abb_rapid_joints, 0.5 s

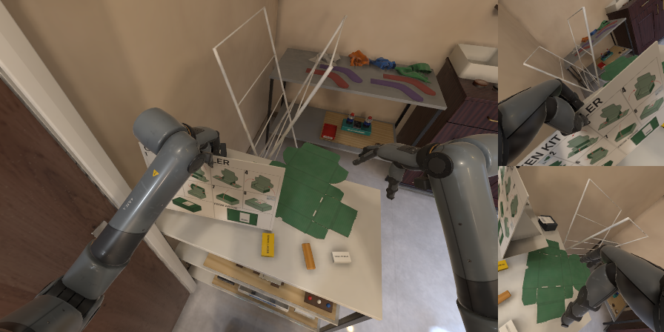R joints -2 32 12 129 47 -86 -7, 495 -332 1161, 7 3 -100, 92 38 7, 96, tips 17 -13 122, 29 106 123, 6 107 125, -18 107 121. L joints 19 24 -24 123 20 -87 22, 549 105 1170, 7 -3 -100, -93 36 -7, 0, tips 17 -39 123, 24 -53 124, 6 -51 123, -13 -49 120. Torso joints 867. Base. Head 0 49. Camera 129 0 1619, 66 0 -75, 0 -100 0
T_ROB_R: MoveAbsJ [-1.8,32.0,12.1,128.8,46.6,-85.6,-7.5], vmax, fine, tool0;
T_ROB_R: g_MoveTo 96.0;
T_ROB_R: Set_thumb [16.9,-12.7,121.9];
T_ROB_R: Set_index [29.1,106.0,123.5];
T_ROB_R: Set_middle [5.6,107.0,124.6];
T_ROB_R: Set_ring [-18.0,106.8,121.1];
T_ROB_L: MoveAbsJ [19.0,23.9,-24.5,123.4,20.1,-86.8,21.7], vmax, fine, tool0;
T_ROB_L: g_MoveTo 0.0;
T_ROB_L: Set_thumb [17.1,-38.7,122.8];
T_ROB_L: Set_index [24.0,-53.1,123.7];
T_ROB_L: Set_middle [5.6,-51.0,123.5];
T_ROB_L: Set_ring [-12.7,-48.7,120.3];
Set_torso [866.9];
Set_base [0.0,0.0,0.0];
Set_head [0.1,48.6];

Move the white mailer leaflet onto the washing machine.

T_ROB_R: MoveAbsJ [-1.9,32.0,12.1,129.0,46.6,-85.6,-7.4], vmax, fine, tool0;
T_ROB_R: Set_thumb [16.8,-12.7,121.9];
T_ROB_R: Set_index [29.1,105.9,123.5];
T_ROB_L: MoveAbsJ [27.5,18.7,-30.2,121.8,16.5,-93.2,27.9], vmax, fine, tool0;
T_ROB_L: Set_thumb [21.5,-69.4,106.9];
T_ROB_L: Set_index [23.1,-35.1,114.7];
T_ROB_L: Set_middle [5.6,-42.7,118.9];
T_ROB_L: Set_ring [-12.0,-44.4,118.1];
Set_head [0.2,48.6];
